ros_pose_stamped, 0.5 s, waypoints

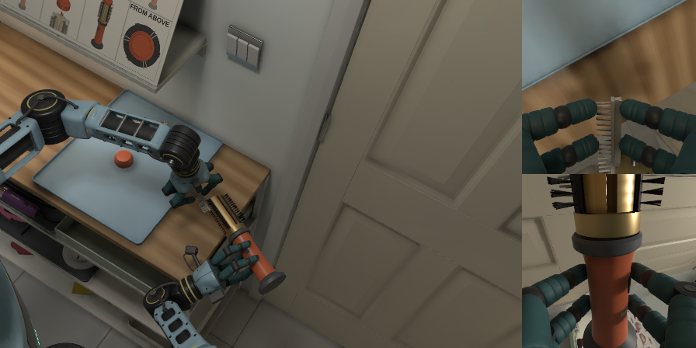R 579 -59 107, 94 -7 33, -34 -3 94, 34, tips 18 -25 130, 19 25 130, -19 24 130, -19 -24 130. L 552 148 92, 21 2 -98, 98 1 21, 17, tips 19 16 108, 19 -17 108, -19 -16 108, -19 17 108. Base. Camera 178 -460 1213, 40 42 -81, 84 -53 13
right_pose: {position: {x: 0.5792, y: -0.0591, z: 0.1066}, orientation: {x: 0.435, y: 0.379, z: 0.572, w: 0.583}}
right_gripper: {position: 0.0338}
right_thumb: {thumb_x: 0.0179, thumb_y: -0.0251, thumb_z: 0.1298}
right_index: {index_x: 0.0186, index_y: 0.0249, index_z: 0.1303}
right_middle: {middle_x: -0.0186, middle_y: 0.0244, middle_z: 0.1302}
right_ring: {ring_x: -0.0186, ring_y: -0.0243, ring_z: 0.1305}
left_pose: {position: {x: 0.5524, y: 0.1480, z: 0.0924}, orientation: {x: 0.699, y: 0.708, z: 0.083, w: 0.066}}
left_gripper: {position: 0.0168}
left_thumb: {thumb_x: 0.0185, thumb_y: 0.0159, thumb_z: 0.1082}
left_index: {index_x: 0.0186, index_y: -0.0171, index_z: 0.1084}
left_middle: {middle_x: -0.0186, middle_y: -0.0164, middle_z: 0.1082}
left_ring: {ring_x: -0.0186, ring_y: 0.0169, ring_z: 0.1081}
base: {forward: 0.0000, left: 0.0000, turn_left: 0.000}

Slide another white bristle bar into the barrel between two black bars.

right_pose: {position: {x: 0.5791, y: -0.0591, z: 0.1077}, orientation: {x: 0.435, y: 0.379, z: 0.572, w: 0.583}}
right_gripper: {position: 0.0191}
right_thumb: {thumb_x: 0.0180, thumb_y: 0.0060, thumb_z: 0.1148}
right_index: {index_x: 0.0196, index_y: -0.0210, index_z: 0.1014}
right_middle: {middle_x: -0.0176, middle_y: -0.0206, middle_z: 0.1013}
right_ring: {ring_x: -0.0176, ring_y: 0.0207, ring_z: 0.1015}
left_pose: {position: {x: 0.5524, y: 0.1391, z: 0.0927}, orientation: {x: 0.699, y: 0.707, z: 0.083, w: 0.067}}
left_gripper: {position: 0.0240}
left_thumb: {thumb_x: 0.0185, thumb_y: 0.0203, thumb_z: 0.1085}
left_index: {index_x: 0.0186, index_y: -0.0212, index_z: 0.1087}
left_middle: {middle_x: -0.0186, middle_y: -0.0209, middle_z: 0.1085}
left_ring: {ring_x: -0.0186, ring_y: 0.0213, ring_z: 0.1083}
base: {forward: 0.0000, left: -0.0001, turn_left: 0.000}
